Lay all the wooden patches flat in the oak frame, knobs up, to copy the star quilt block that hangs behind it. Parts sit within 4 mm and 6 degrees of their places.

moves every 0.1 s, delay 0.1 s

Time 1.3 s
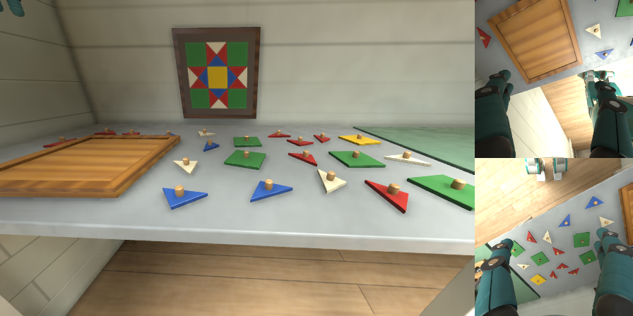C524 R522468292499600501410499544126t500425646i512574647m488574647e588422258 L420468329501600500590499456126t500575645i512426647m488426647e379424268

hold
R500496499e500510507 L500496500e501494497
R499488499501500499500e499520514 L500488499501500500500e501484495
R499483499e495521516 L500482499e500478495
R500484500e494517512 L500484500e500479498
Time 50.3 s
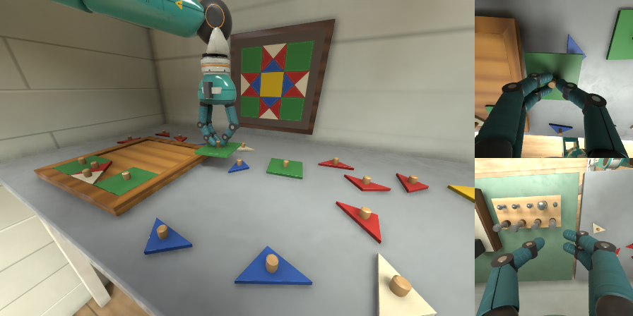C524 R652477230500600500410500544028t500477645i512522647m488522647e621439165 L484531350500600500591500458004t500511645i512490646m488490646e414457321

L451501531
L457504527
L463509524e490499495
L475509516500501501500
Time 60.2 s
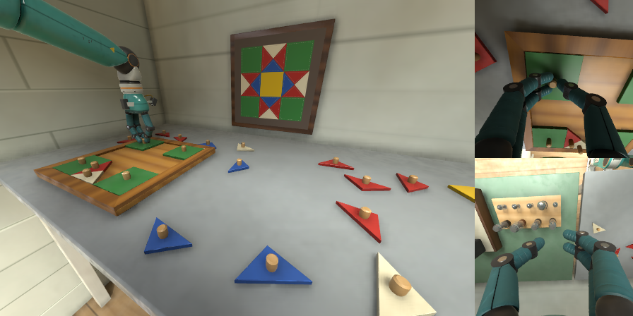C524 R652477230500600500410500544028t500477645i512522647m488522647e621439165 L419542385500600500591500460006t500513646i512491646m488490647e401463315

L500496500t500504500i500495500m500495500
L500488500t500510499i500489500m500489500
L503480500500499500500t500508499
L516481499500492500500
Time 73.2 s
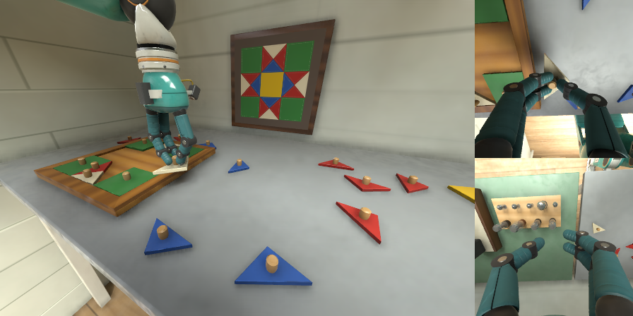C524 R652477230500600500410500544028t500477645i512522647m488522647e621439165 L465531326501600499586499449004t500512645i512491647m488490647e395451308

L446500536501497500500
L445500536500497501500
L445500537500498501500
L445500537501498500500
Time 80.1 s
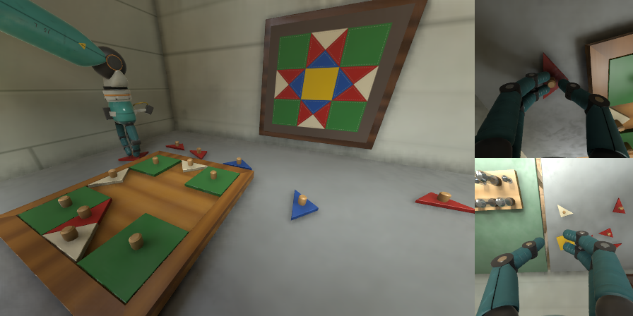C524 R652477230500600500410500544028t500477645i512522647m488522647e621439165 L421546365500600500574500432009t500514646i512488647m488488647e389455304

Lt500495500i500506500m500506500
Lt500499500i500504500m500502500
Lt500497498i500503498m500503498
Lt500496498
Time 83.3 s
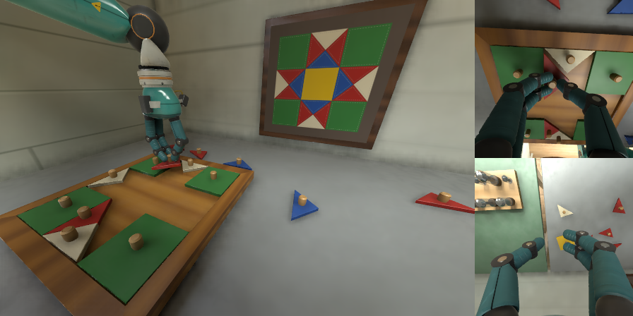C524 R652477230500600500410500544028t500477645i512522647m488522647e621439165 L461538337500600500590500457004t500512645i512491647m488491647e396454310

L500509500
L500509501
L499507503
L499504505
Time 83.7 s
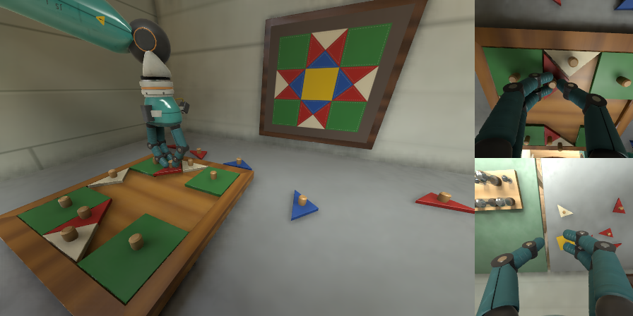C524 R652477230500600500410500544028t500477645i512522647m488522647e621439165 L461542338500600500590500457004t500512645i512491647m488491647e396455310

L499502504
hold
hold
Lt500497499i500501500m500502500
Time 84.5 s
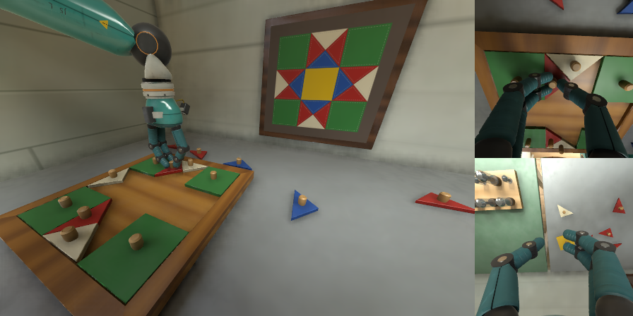C524 R652477230500600500410500544028t500477645i512522647m488522647e621439165 L461542339500600500590500457007t500514646i512490647m488490647e396456311

L500497500t500504500i500495500m500495500
L500488499t500510500i500489500m500488500
L501480501500498500500
L504481510500487500500t500505500m500493500
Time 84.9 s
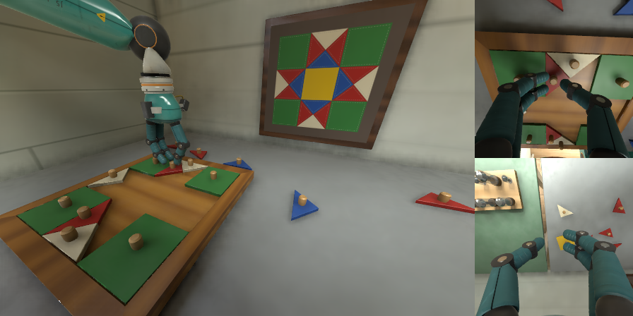C524 R652477230500600500410500544028t500477645i512522647m488522647e621439165 L461537339500600500591500458025t500522646i512481647m488480647e396454310

L507489521500476500500
L510495527500471500500e515501511
L511497531500471500500
L512498532500471500500
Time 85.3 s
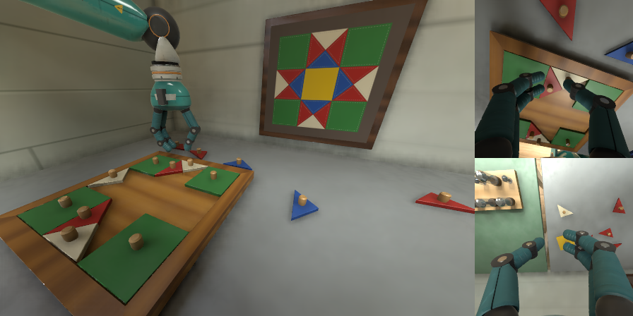C524 R652477230500600500410500544028t500477645i512522647m488522647e621439165 L465534350500600500600500496029t500523646i512478647m488478647e401454314

L511500532500470500500
L511502532501470500500
L511505531501471500500
L510507527501471500500
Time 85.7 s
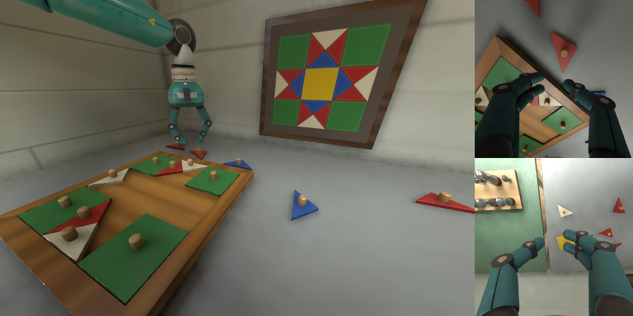C524 R652477230500600500410500544028t500477645i512522647m488522647e621439165 L470535363500600500591500540029t500523646i512478647m488478647e411458320

L508507522501473500500
L504505513500483500500
L501502504500494500500
hold
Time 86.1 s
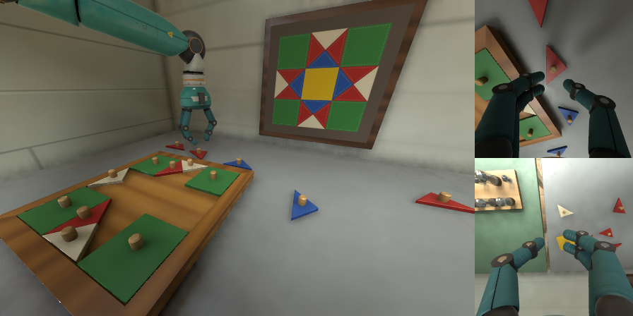C524 R652477230500600500410500544028t500477645i512522647m488522647e621439165 L472537369500600499578500563029t500523646i512478647m488478647e416461322

hold
L497510504t500495500i500505500m500505500
L494521508t500494500i500506500m500506500
L495523506t500494500m500506500
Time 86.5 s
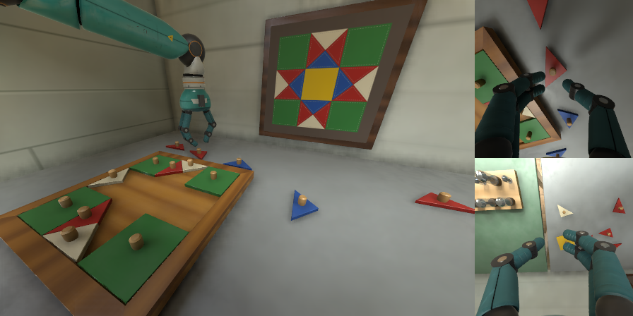C524 R652477230500600500410500544028t500477645i512522647m488522647e621439165 L471541371500600500578500563022t500520646i512481647m488481647e417463322

L499516503t500494500i500506500m500506500e503504501
L500508500t500494500i500506500m500506500
L501502500t500494500i500506500m500506500
Lt500494500i500506500m500507500
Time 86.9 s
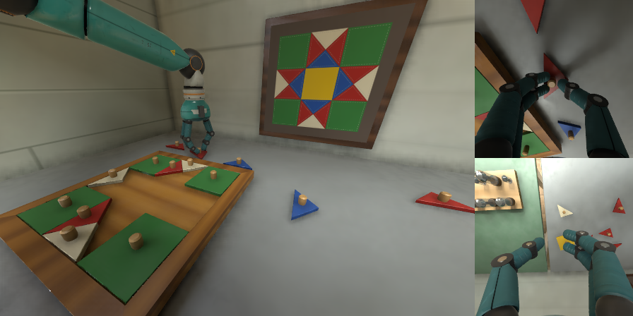C524 R652477230500600500410500544028t500477645i512522647m488522647e621439165 L471545372500600500578500563008t500513646i512488647m488488647e418464323

Lt500494499i500506499m500507499
Lt500498499i500502499m500502499
Lt500496498i500503498m500503498
hold
L500499500
L500490500
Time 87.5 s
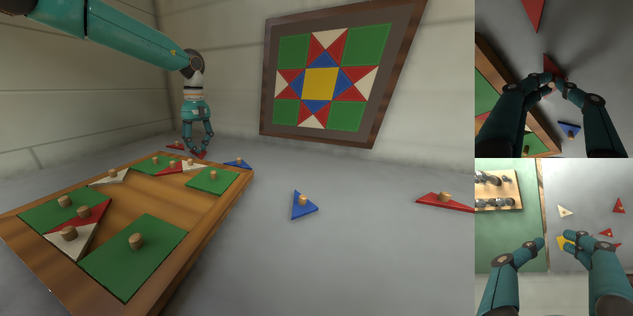C524 R652477230500600500410500544028t500477645i512522647m488522647e621439165 L471545372500600500578500563004t500511646i512490647m488490647e418464323

L499480498500499500500
L494473491500496500500
L488470481500492500500
L481477469500490500500
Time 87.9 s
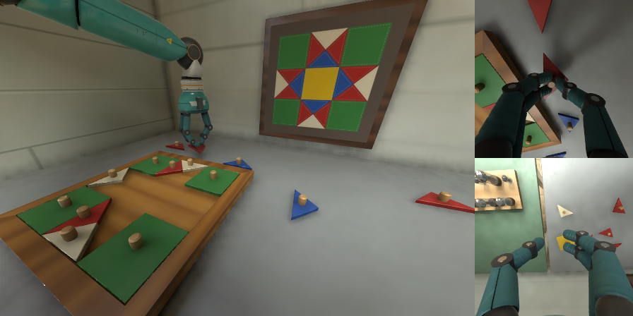C524 R652477230500600500410500544028t500477645i512522647m488522647e621439165 L469536369500600500575500566004t500511646i512490647m488490647e412458320

L475486459500489500500
L470494452500489500500
L468498449499490500500
L467500447499490500500
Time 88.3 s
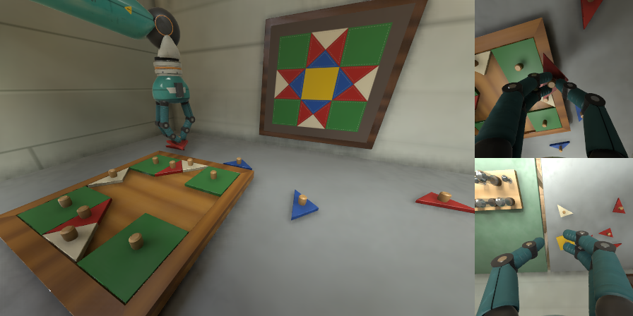C524 R652477230500600500410500544028t500477645i512522647m488522647e621439165 L457531351500600501563499577004t500511646i512490647m488490647e395452308

L467501447499489500500
L469502450499489500500
L472504454499490500500
L475508460499490500500
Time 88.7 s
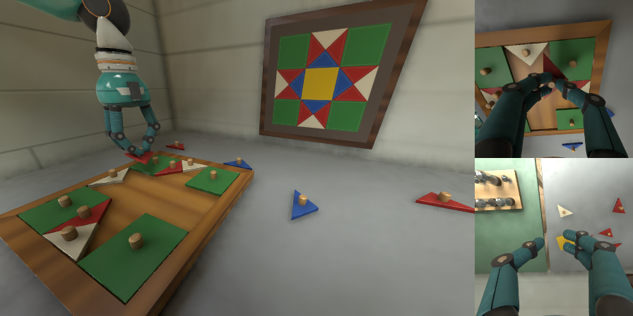C524 R652477230500600500410500544028t500477645i512522647m488522647e621439165 L444531329500600501550499586004t500511646i512490647m488490647e381445292

L480510469499490500500
L490507483
L497503495
hold
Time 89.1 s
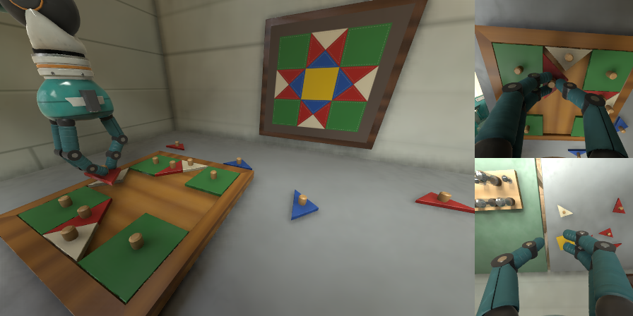C524 R652477230500600500410500544028t500477645i512522647m488522647e621439165 L437534318500600500541500591004t500511646i512490647m488490647e378442286

hold
L498508501
L497516502500502500500
L498517501
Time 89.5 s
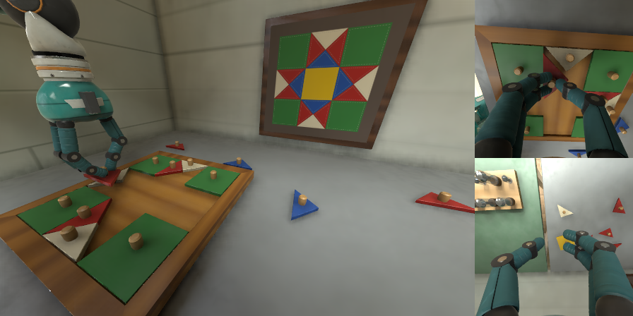C524 R652477230500600500410500544028t500477645i512522647m488522647e621439165 L436537318500600500541500591004t500511646i512490647m488490647e378443287

L500513500
L497508500
L495504500
L496502499
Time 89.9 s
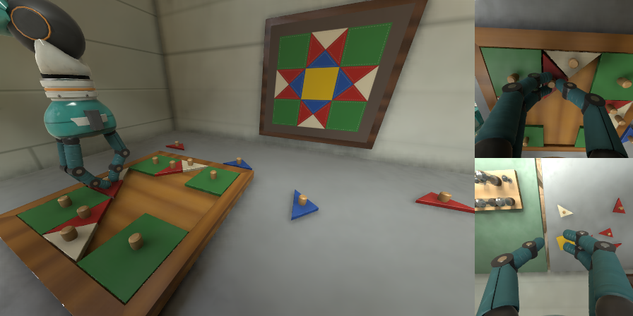C524 R652477230500600500410500544028t500477645i512522647m488522647e621439165 L435542318500600500542500591004t500511646i512490647m488490647e378444288

hold
hold
hold
R496517501500505500500 L499500500t500498499i500501500m500501500
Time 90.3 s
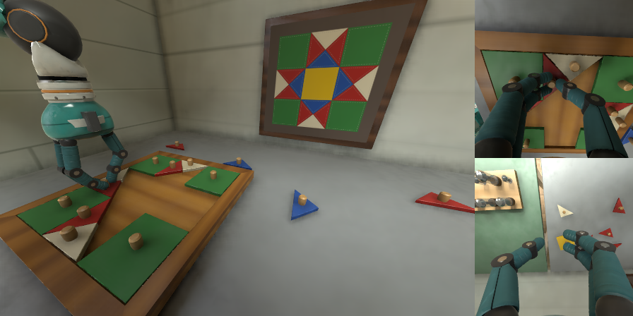C524 R652477230500600500410500544028t500477645i512522647m488522647e621439165 L435542318500600500542500591004t500511646i512490646m488490647e378444288

R492534503500510500500 Lt500499500i500500501m500500501
R491544503500511500500 L500500500t500501500i500498500m500498500
R492547503500511500500 Lt500503500i500497500m500497500
R493548502500512500500 L500499500t500504499i500496499m500496499
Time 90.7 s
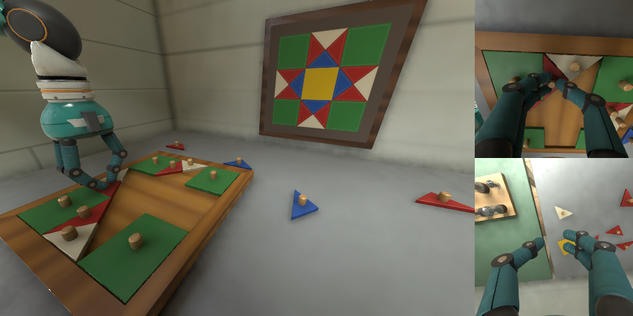C524 R649495231500600499418500557028t500477645i512522647m488522647e620439163 L435542318500600500542500591007t500513646i512488647m488489647e378444287

R493549501501512500500 L500496500t500508500i500492500m500492500
R494550501501511500500 L500487500t500510500i500491500m500490500
R495549502500511500500 L500478501m500492500
R495549502500511500500 L497468505i500496500
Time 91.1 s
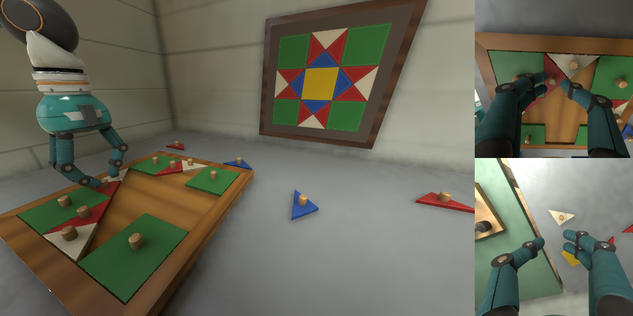C524 R646516232499600500430500571028t500477645i512522647m488522647e621440164 L435536318500600500542500591026t500522646i512480647m488479647e377442285

R495548501501511499500 L493461510e491494481
R496543501501511499500 L490454514
R496536501500511500500 L488449516
R498521501500507500500 L485446518
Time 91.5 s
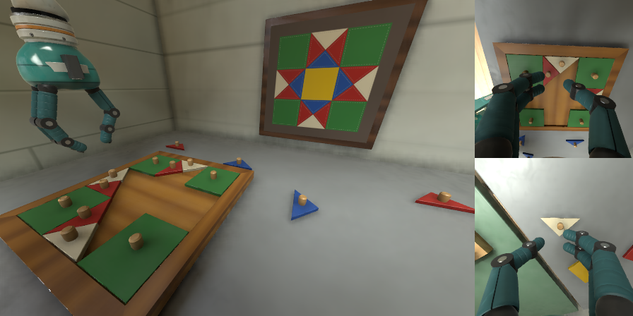C524 R645535233500600500443500582028t500477645i512522647m488522647e624444169 L430517324500600501543500590029t500524646i512478647m488478647e374439277

R500507500 L484443521
L483444523
L481446526
L480452528
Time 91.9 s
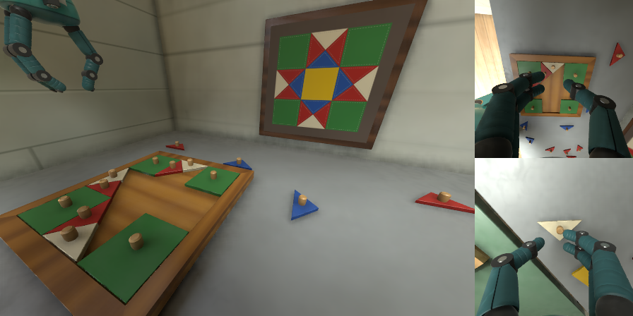C524 R645537233500600500444500583028t500477645i512522647m488522647e625445169 L423492334500600500543500590029t500524646i512478647m488478647e374438276

L479457529
L479467529
L480477526
L488489516
